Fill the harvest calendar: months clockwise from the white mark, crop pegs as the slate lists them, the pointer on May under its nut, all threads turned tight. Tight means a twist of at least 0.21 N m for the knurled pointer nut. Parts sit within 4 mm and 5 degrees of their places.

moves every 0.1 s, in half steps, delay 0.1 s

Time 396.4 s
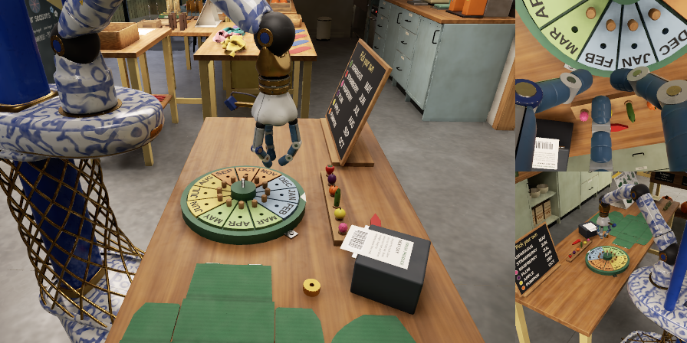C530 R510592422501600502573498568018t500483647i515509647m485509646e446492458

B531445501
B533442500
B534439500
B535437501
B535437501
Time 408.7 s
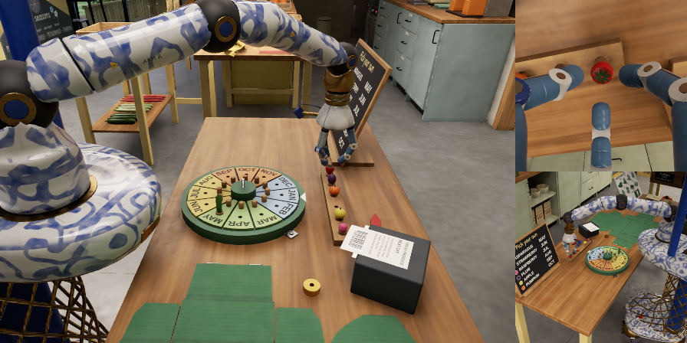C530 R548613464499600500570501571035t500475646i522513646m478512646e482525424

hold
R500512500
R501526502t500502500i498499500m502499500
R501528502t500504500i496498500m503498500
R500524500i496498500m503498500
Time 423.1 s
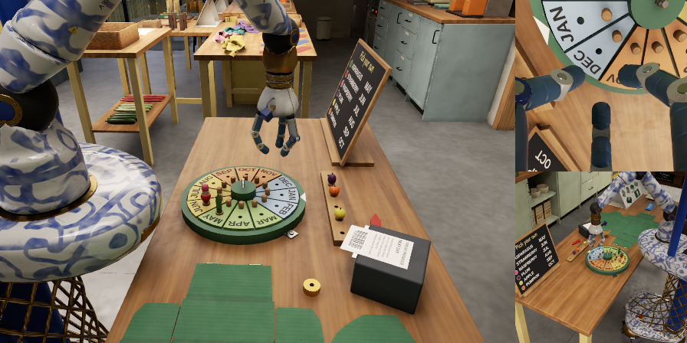C530 R515597447498600501434498575033t500476646i521513647m479512646e469486400

R627534524500504496500
R604558518500504496500
R577572514
R543562509500502496500
R518542504
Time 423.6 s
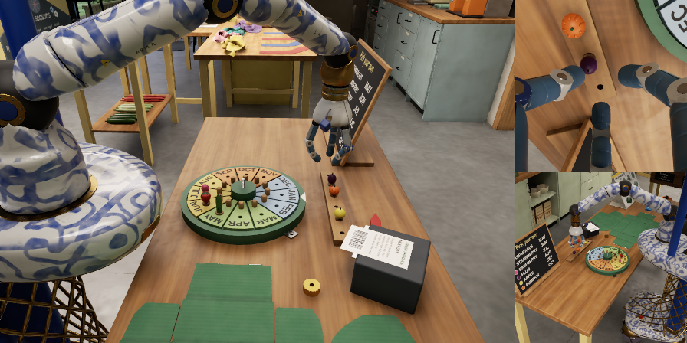C530 R545607452498600500437499577033t500476646i521513647m479512646e485513408

R505520502500500496500
hold
R500502500
hold
hold
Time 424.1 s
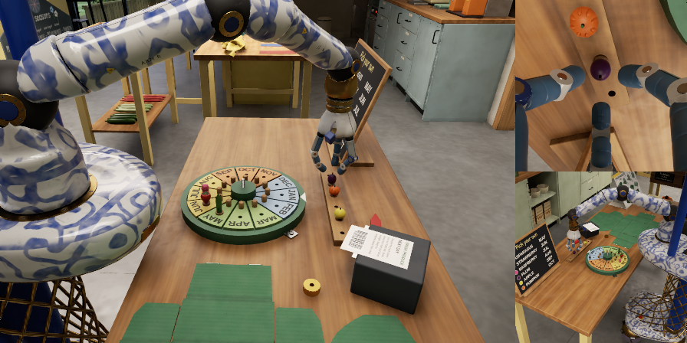C530 R547613453500600500437500577033t500476646i521513647m479512646e486518409

hold
R500516500
R500530500t500502500i497498500m502499500
R500534500t500504500i495497500m504498500
R500528500
R500522500t500504500i495497499m504498500
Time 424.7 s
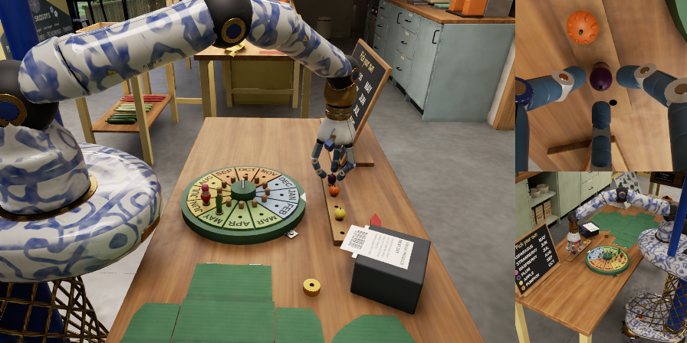C530 R547618453500600500437500578029t500478646i519511647m480512646e487521410

R500512500t500504500i495497499m504498500
R500504500t500504500i496497500m504498500
R500500500500502500500t500504500i496498500m504497500
R500500500t500501499i498499499m502499499
Rt500505498i493496496m506496497
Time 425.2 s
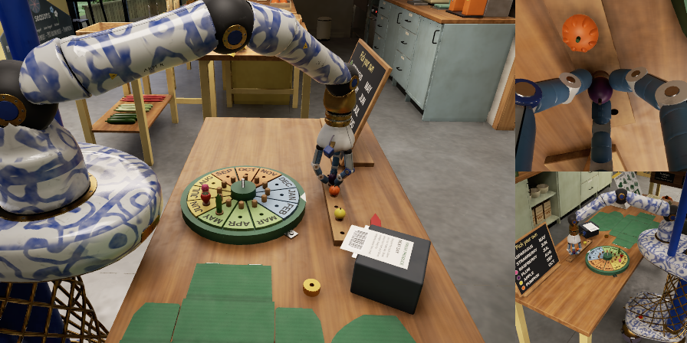C530 R547621453500600500437500578018t500483647i514508647m485509647e488523410

Rt500509496i488493493m511493494
Rt500510495i487493492m513492492
R500496500m513493493
R500482500i488493493
R497466499
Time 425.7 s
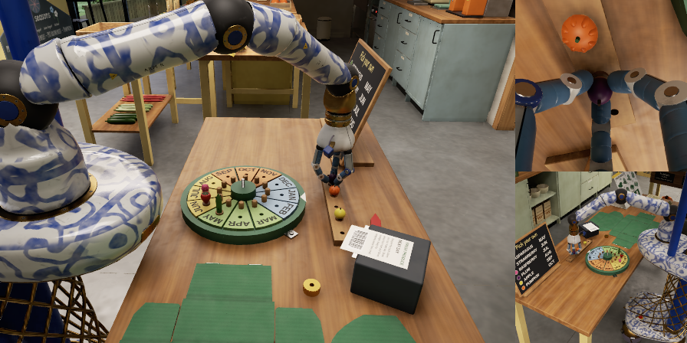C530 R547621453500600500437500578016t500484646i513507646m486508646e488523410

R487446498500502500500
R472434499500504500500
R444448497500510500500
R415474497501516502500
R389490495501520502500
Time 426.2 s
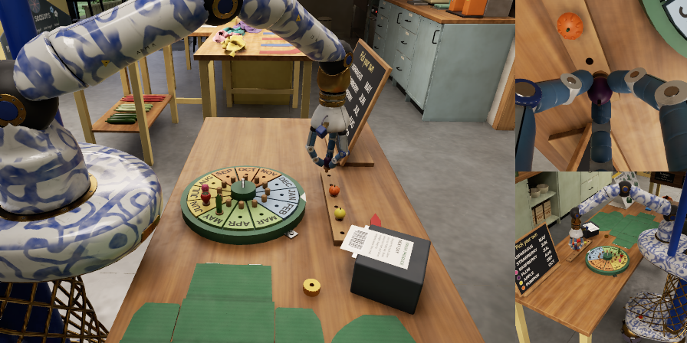C530 R541609452501600500441500580016t500484646i513507646m486508646e483509408

R371496495501524502500
R364500494501526502500
R361500494501526502500
R361500494501524502500
R361500494499524503500
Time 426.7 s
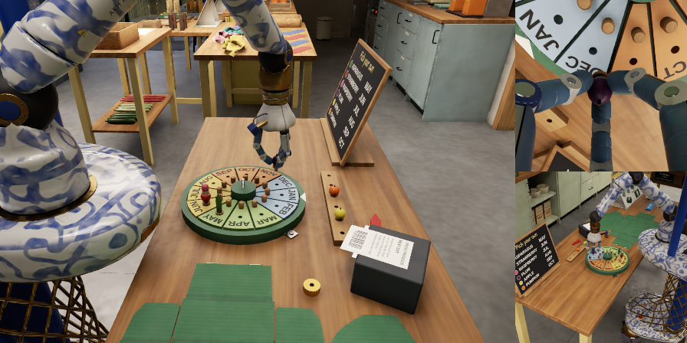C530 R508608451502600501459500591016t500484646i513507646m486508646e468488408

R371500495499524503500
R385502495501522502500
R412512496501516502500
R440522498500510504500
R470528500499506503500
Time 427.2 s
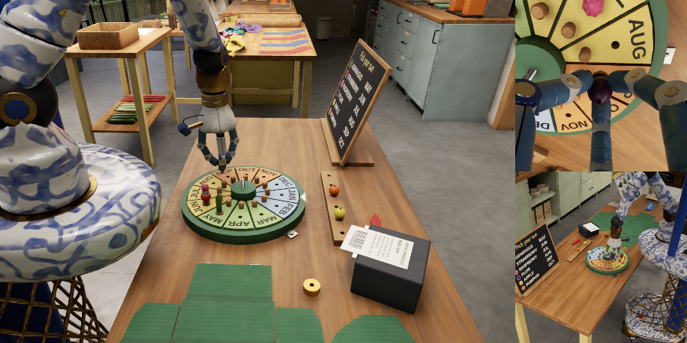C530 R476609450503600501478499598016t500484646i513507646m486508646e452477412

R488526499
R497516499
hold
hold
hold
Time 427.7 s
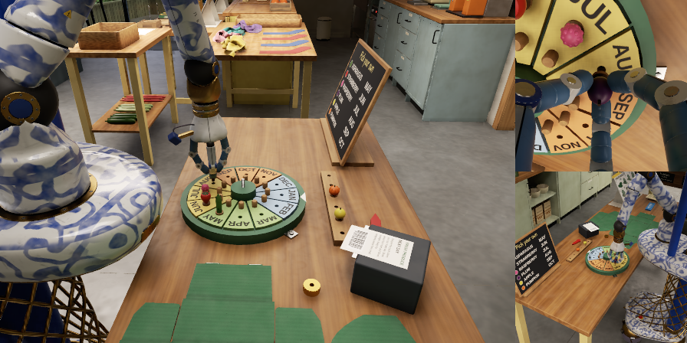C530 R472614449501600501481499598016t500484646i513507646m486508646e452479416

R499504503496500502500
R500508504492500502500
R501510502
R500510500
R500508500
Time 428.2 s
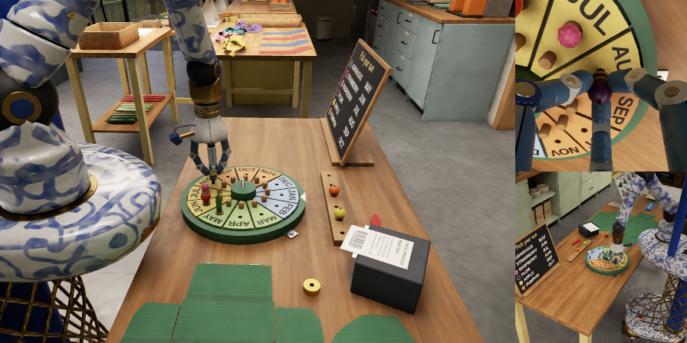C530 R472615450500600497481503598016t500484646i513507646m486508646e453481418

R500510500
R500512500
R500512500
R500508500
hold
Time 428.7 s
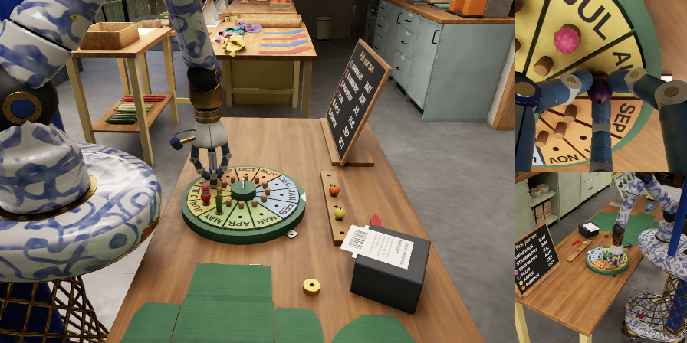C530 R472618450500600497481503598015t500484646i513507646m486508646e454482420

hold
R500500500t500505498i494497497m506496497
Rt500499500i499500500m501500500
R500498500i501500500m499500500
Rt500499500i501501500m499501500
Rt500498500i502501500m498501500
R500496500t500497500m498501500
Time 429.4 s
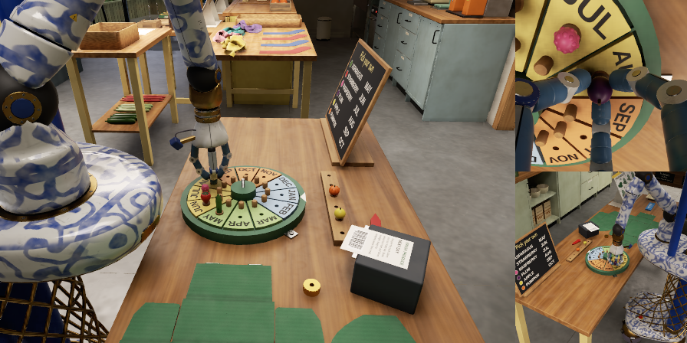C530 R472618450501600497481503598020t500481646i515508646m484509646e454482420

R500484500t500497500i503502500m497502500
R499468498i503502500
R501452497t500495500i506504500m495503500
R507444496500502500500
R526458489501504502500i504502500
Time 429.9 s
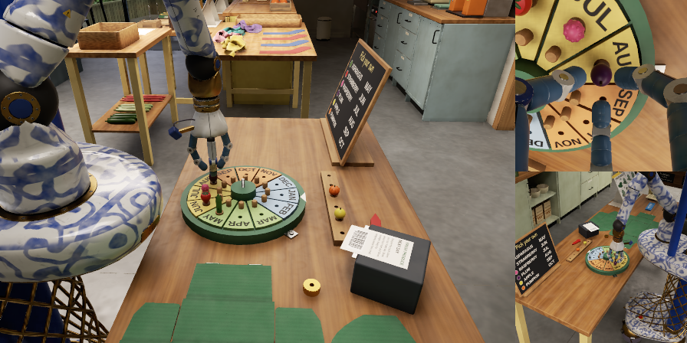C530 R472610450501600498481503598031t500476646i520511646m480512646e452478416

R547480478501508502500m498501500
R575494466500512500500e524506481
R595498457500516500500
R608500452500518500500
R616500446502518499500
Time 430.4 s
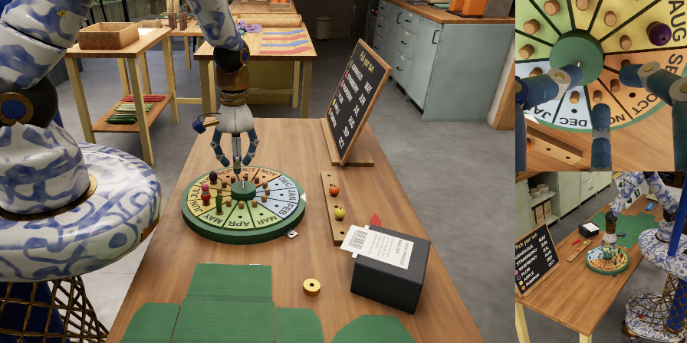C530 R490606442500600498491502600036t500474646i522513646m477513646e455478408

R618500445501518497500
R618500445501520497500
R618500445501520497500
R618500445502520499500
R613502448502518499500
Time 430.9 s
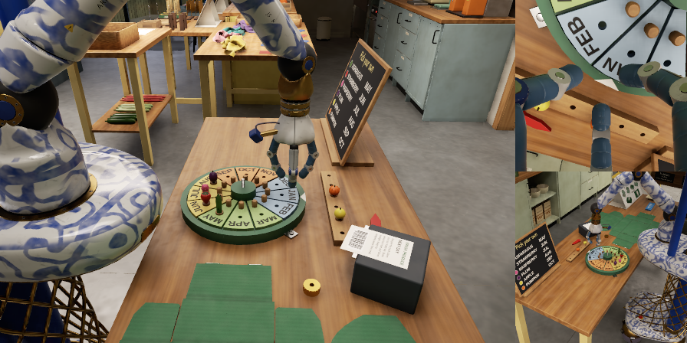C530 R522606427499600499509501600036t500474646i522513646m477513646e469486399

R602508453501516497500
R580526463499514498500
R559540474499510498500
R534540487501506497500
R513530495
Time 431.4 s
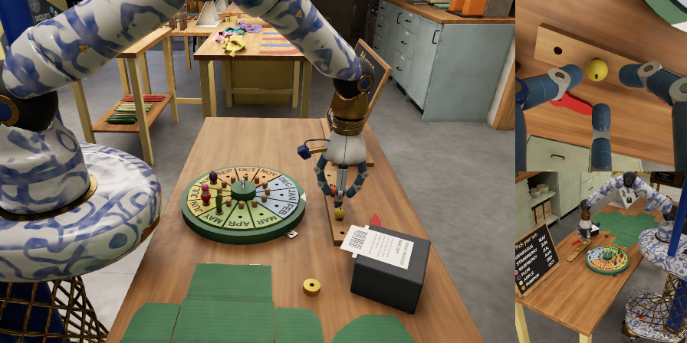C530 R545612417499600500522500598036t500474646i522513646m477513646e482501394

R502514499
hold
R498500501
hold
R500502500
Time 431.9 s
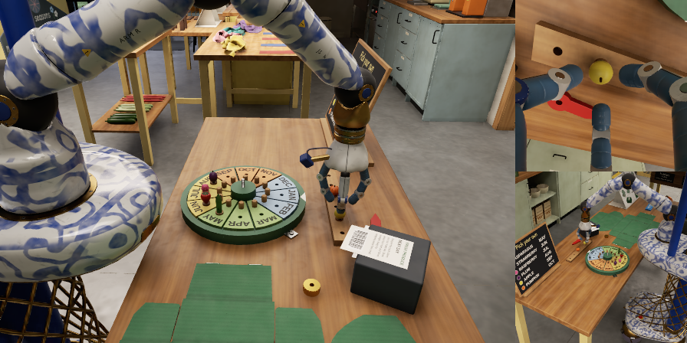C530 R545615417500600500522500597036t500474646i522513646m477513646e484504394

R500514500
R500526500t500502500i499499500m502499500
R500528500t500504500i497498500m504498500
R500524500
R498518501t500504500i497498500m504498500
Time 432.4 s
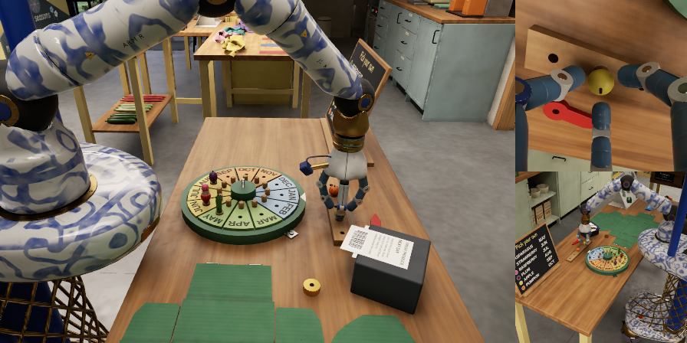C530 R545620417500600500522500597031t500477646i521512646m479512646e485507395

R500510500t500504500i496498500m504498500
R500504500m504498500
Rt500504500i496498500m504497500
Rt500504500i496498500m504497500
Rt500499500i499500500m501499500
Rt500503498i494497497m506496497
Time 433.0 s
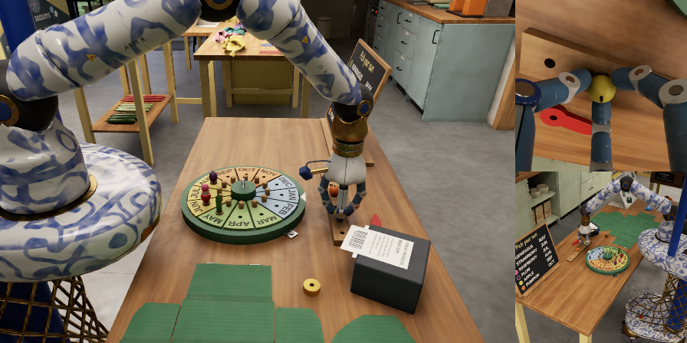C530 R545622417500600500522500597021t500482647i516509647m484509647e486508395

Rt500508496i490494494m511494493
R500498500t500511495i487493493m514493492
R499482498m513493493
R498464501i488494494m512493494
R489444506t500509496
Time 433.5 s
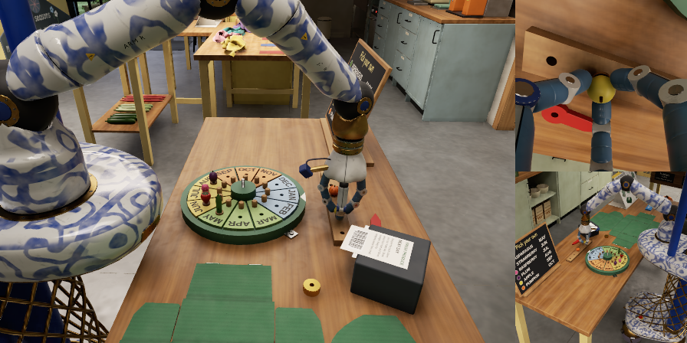C530 R545620417500600500522500597019t500482646i516508646m486509646e485507395

R476436515500502500500
R450452530
R426476548
R406492563
R392498570503502501500e450454542
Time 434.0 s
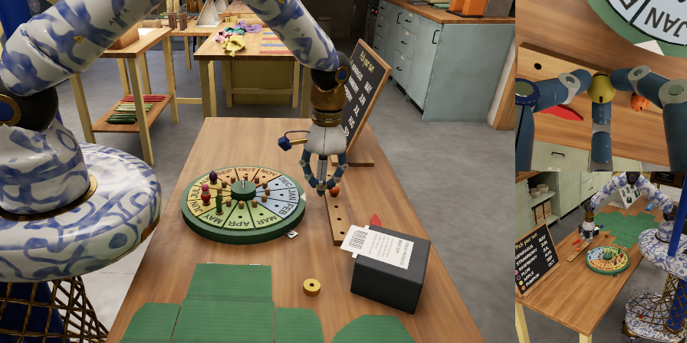C530 R533608425501600500523499597019t500482646i515508646m486509646e477495397

R385500574
R383498575501502502500
R383498575501502502500
R385500574503502501500
R390500571
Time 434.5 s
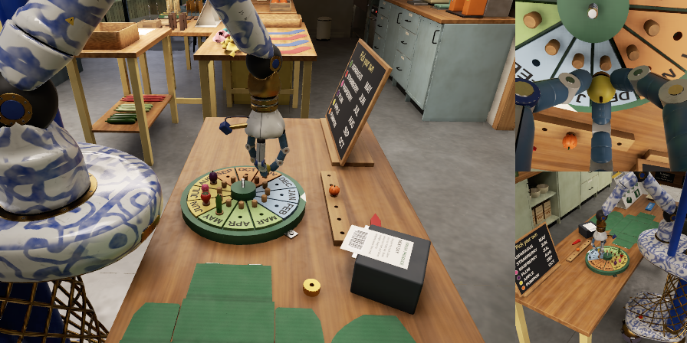C530 R502608445501600502525498597019t500482646i515508646m486509646e463484409

R402502563
R425510546501502502500
R450520530
R475526517
R492526506
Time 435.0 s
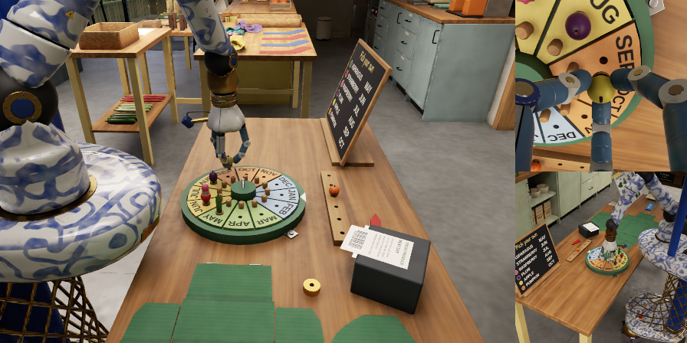C530 R481611457501600502526498596019t500482646i515508646m486509646e453481419

R500518500
hold
hold
hold
R499502498498500501500
R499504498496500502500
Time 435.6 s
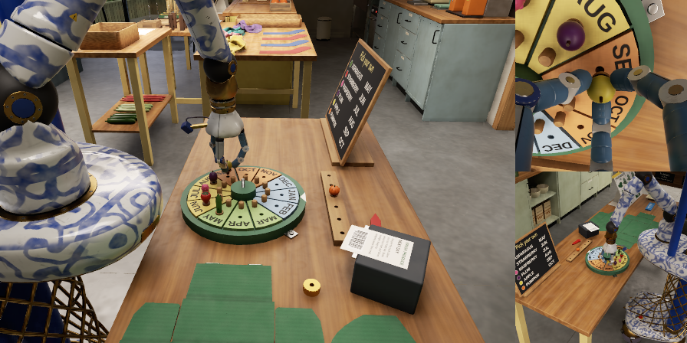C530 R481614458501600502526497596019t500482646i515508646m486509646e454483421

R500508500
R500508500
R500508500
R500510500
R500512500
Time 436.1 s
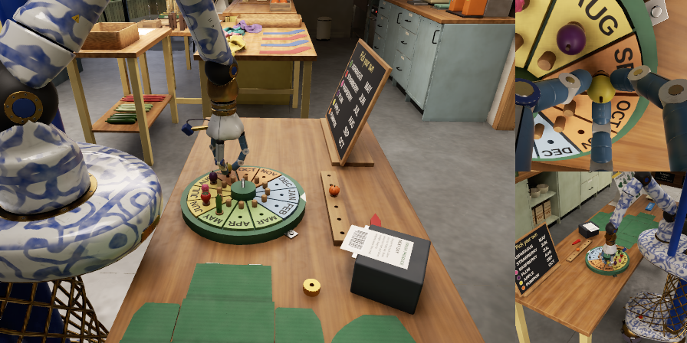C530 R481616458500600501526499596019t500482646i515508646m486509646e455485423

R500512500
R500508500
hold
hold
Rt500505498i494496497m506496497
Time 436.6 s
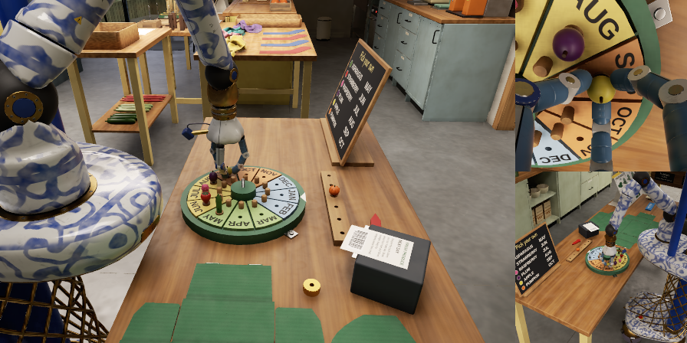C530 R481619458500600501526499596019t500483646i515508646m486509646e456486424

R500498500t500501500i499500500m501500500
Rt500499500i501500500m499500500
Rt500498500i501501500m499501500
R500498500t500498499i502501499m498501499
R500496500t500497500m498501500
R500484500t500495500i504502500m495502500
R500468500t500496501i503502501
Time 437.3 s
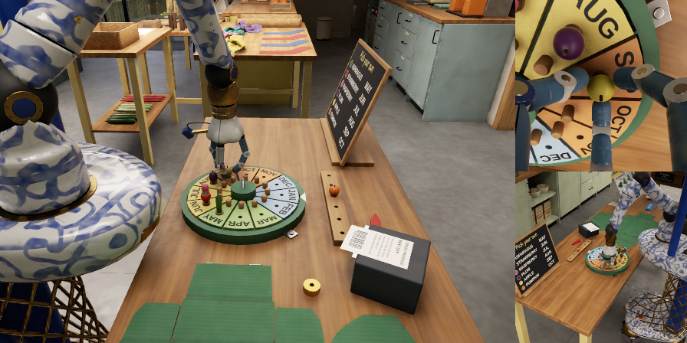C530 R481618458500600501526499596026t500479646i518510645m483510646e456486423

R501450497t500496501i504503501m495503501
R509442495
R531458490498506501500m498501500
R555480485498512501500t500499500
R584494479500516500500
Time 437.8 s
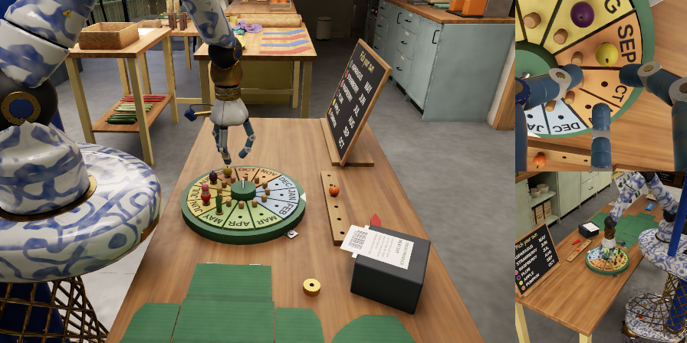C530 R485606456500600501529499596036t500474647i523513646m477513647e453480417

R605498472500520500500
R618500467500524500500
R626500468500524500500
R626498468499524498500
R625500466499524498500
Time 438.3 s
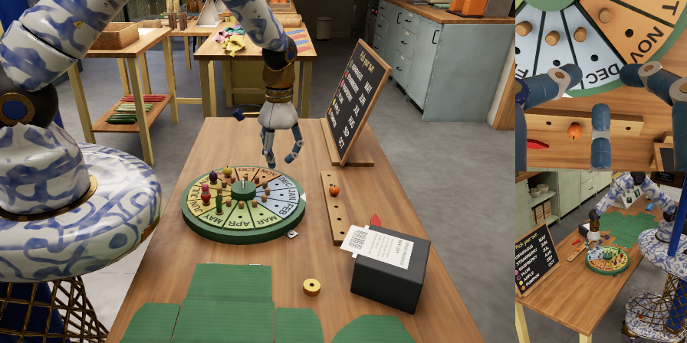C530 R515606449499600500548500588037t500473647i523513646m477513646e465488413

R620502466499524498500
R611508471501522497500
R585524478501518497500
R561540484501512497500
R536540490501506497500
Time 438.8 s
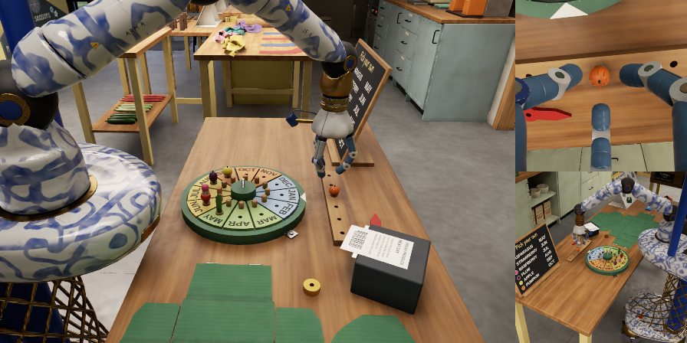C530 R543609441499600500564501577037t500473647i523513646m477513646e479504411

R514532497
R503516501
hold
hold
hold
R498514501
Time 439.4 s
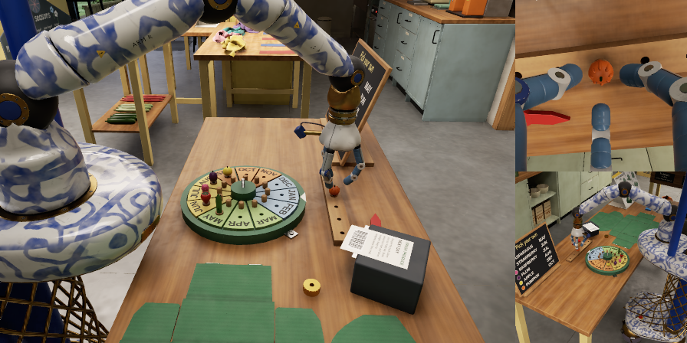C530 R547615441500600500565500576037t500473647i523513646m477513646e483511411

R500528500499502498500t500503500i498499500m502499500
R500532500t500505500i496498500m504498500
R500526500500500500500t500505500
R500518500t500505500i496498500m504498500
R500510500t500505500i496498500m504498500
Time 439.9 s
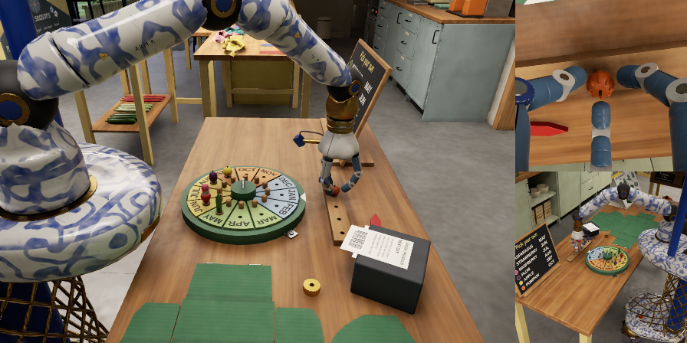C530 R547621441500600500565500576030t500478647i520512647m480512646e484514412

Rt500505500i496498500m504498500
R500500500500502500500t500505500i496497500m504498500
Rt500501499i499499499m501499499
Rt500505497i494496496m506496496
Rt500509495i489494494m511493494
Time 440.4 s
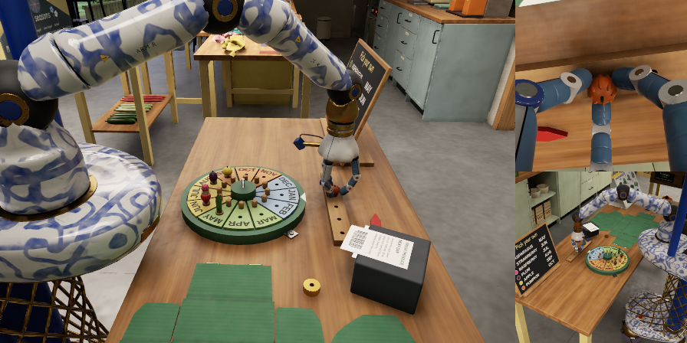C530 R547622441500600500566500575022t500482647i517510647m483510647e484515412

Rt500511495i486492493m513492493
R499496498
R499484498
R498468501i488493494
R488454504e482464505
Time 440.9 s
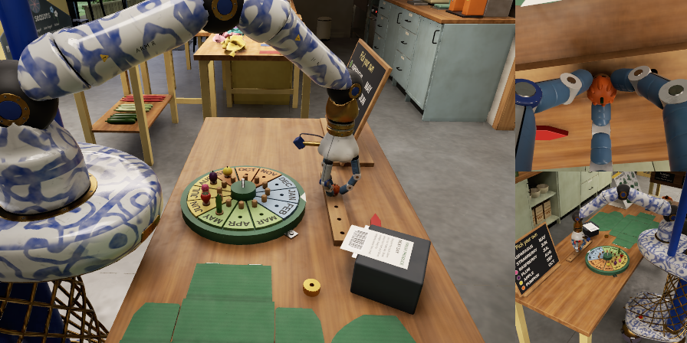C530 R547621441500600500566500575019t500483646i515509646m484509646e484514412

R475450509
R452464516500502500500
R426484527
R401496539501504502500
R384498545503504501500
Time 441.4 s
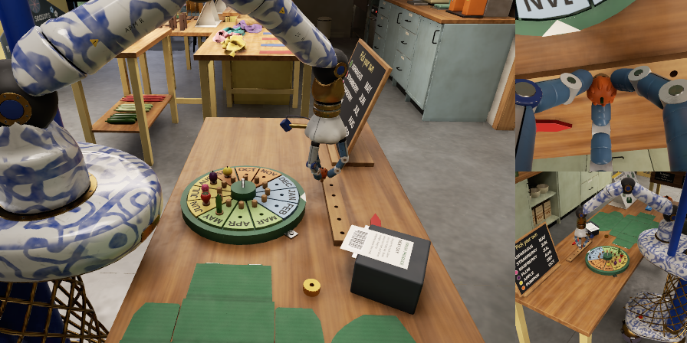C530 R536612444501600500567499575019t500483646i515509646m484509646e477502414

R376500544503504501500
R376500544501504502500
R386500541501504502500
R398500538501504502500
R424500526
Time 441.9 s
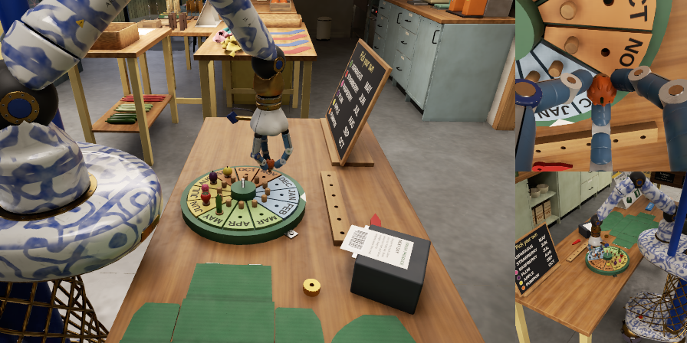C530 R505612456501600502570498572019t500483646i515509646m484509646e462488421

R450504517501502502500
R476512510
R491518505
R500512500499500503500
hold
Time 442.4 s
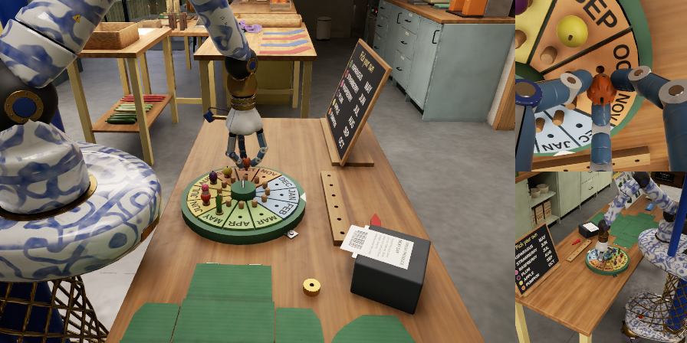C530 R492614460501600502571498571019t500483646i515509646m484509646e457487424

hold
R500500500
R500502500
R500504500499500503500
R500506500498500505500
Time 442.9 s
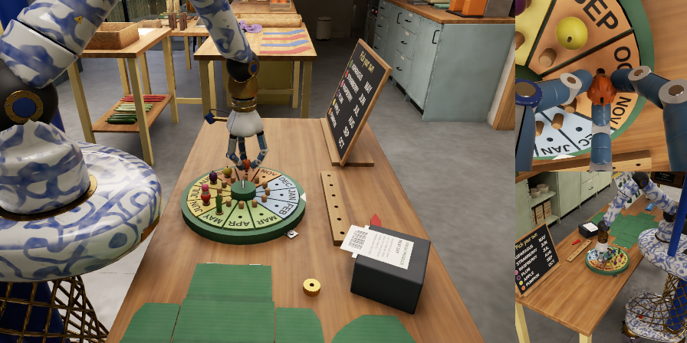C530 R493615460500600502571499571019t500483646i515509646m484509646e457487424

R500508500
R500510500
R499510498
R499510498
R500512500
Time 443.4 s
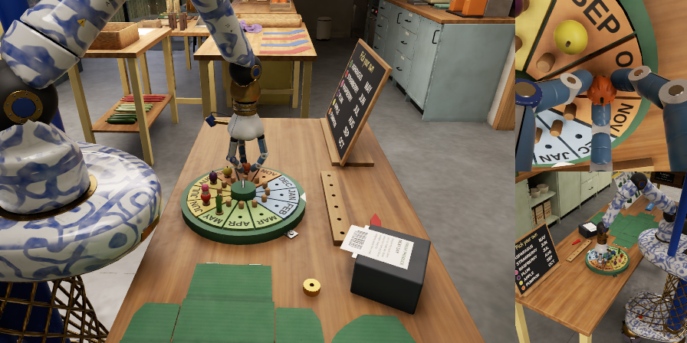C530 R492617460497600501571501571019t500483646i515509646m484509646e459490425

R500512500
R500508500
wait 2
Rt500505498i493497498m506496498
R500500500t500501500i499500500m501500500
Rt500499500i501500500m499500500
R500500500t500498500i501500500m499501500
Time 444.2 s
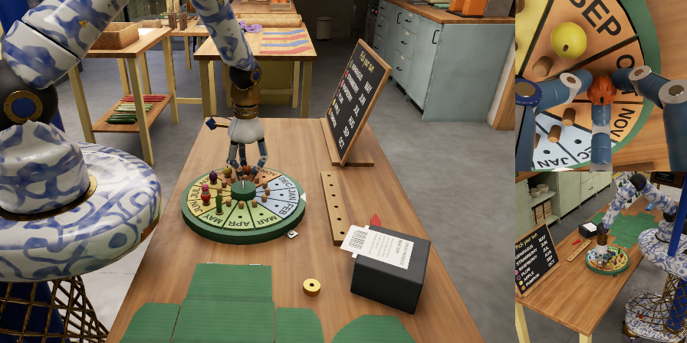C530 R493619460498600501571501571021t500483646i516509646m484510646e460491426

Rt500498499i502501499m498501499
R499496498t500497500m498501500
R499482498t500494500i505503500m495503500
R500464500t500496501i503502501m497502501
R504446498500502500500t500492500i507504501m493504501
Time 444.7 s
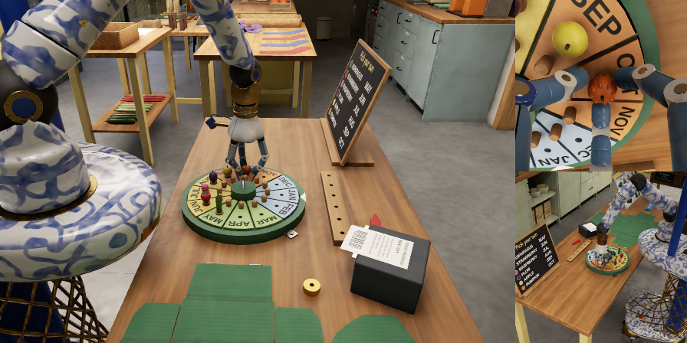C530 R492618460498600501571501571028t500478646i519511646m480511646e459490425

R511440492498506501500m495503500
R530458475498518501500m496502500
R553482459500534500500
R579496443500548500500
R598498428497560499500
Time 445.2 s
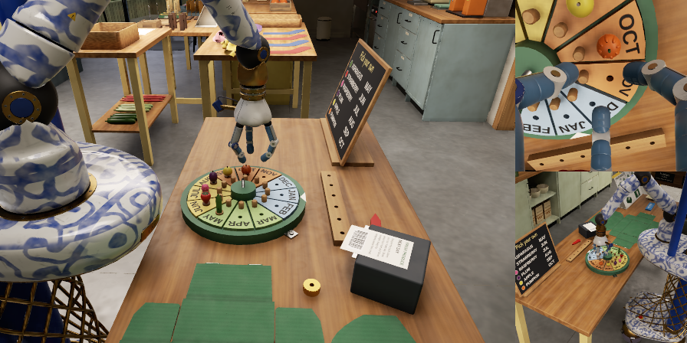C530 R499607455498600501580501560044t500470646i526515647m474515646e457484420

R607500419497566499500
R609500418499566498500e540530486
R609500418499566498500
R609498418499566498500
R609500418499568498500
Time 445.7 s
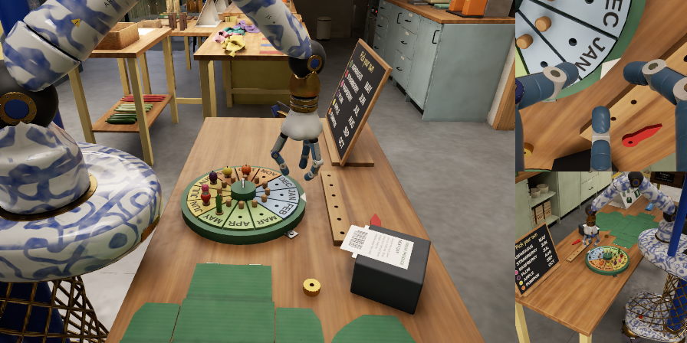C530 R527606435498600501600502504044t500470646i526515647m474515646e469492415

R609502418498568496500
R605512420498564496500
R599526426500560496500
R579548440500550496500
R556564457501536497500
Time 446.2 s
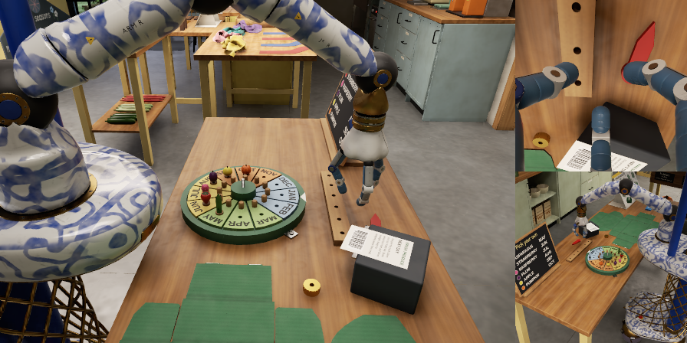C530 R556609414499600500584501446044t500470646i526515647m474515646e484510408

R533556476501520497500
R515538490
R503518501
R499506503499500498500
hold
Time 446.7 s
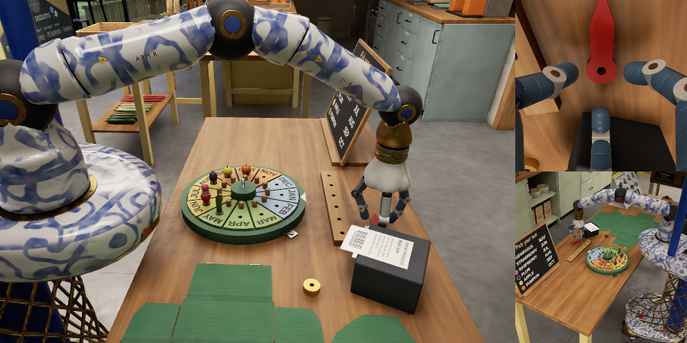C530 R564621407500600500573500432044t500470646i526515647m474515646e490524404

hold
R503500510
R505500522
R508500532
R508500537
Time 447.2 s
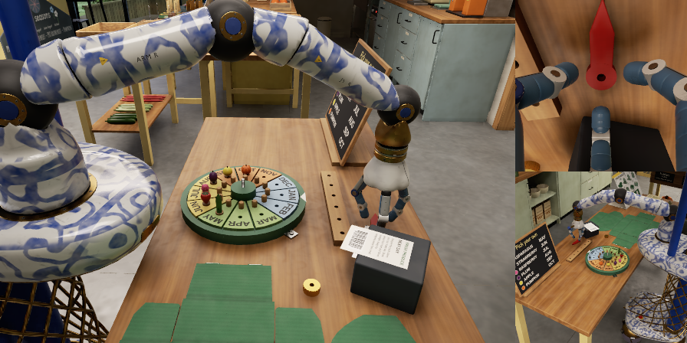C530 R564621410500600500573500432044t500470646i526515647m474515646e490525405

R506508524
R503512510
R501510502
hold
hold
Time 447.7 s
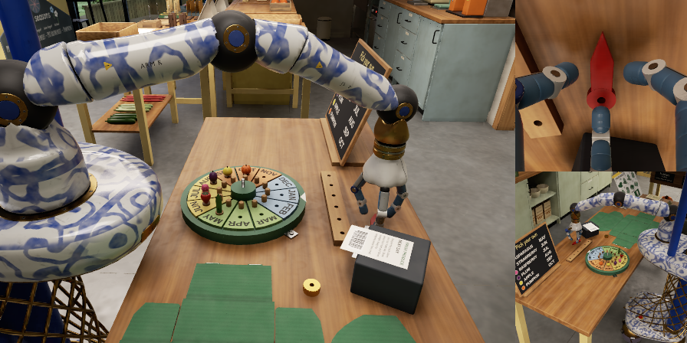C530 R566623415500600500573500432044t500470646i526515647m474515646e490530407

hold
R500508500
R500518500
R500518500
R498512501
hold
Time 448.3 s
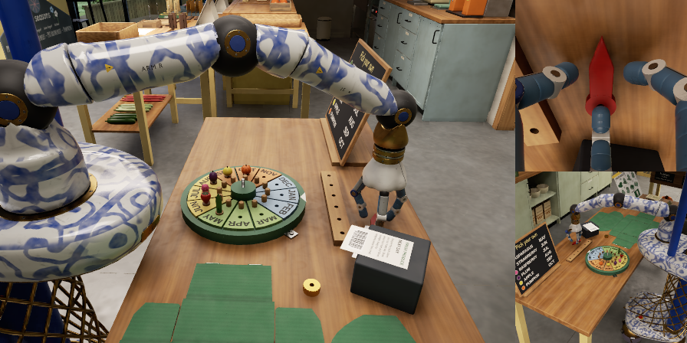C530 R566626415500600500573500432044t500470646i526515647m474515646e491532407

Rm500500501
R498504505
R498504510
R497504515
R497506515
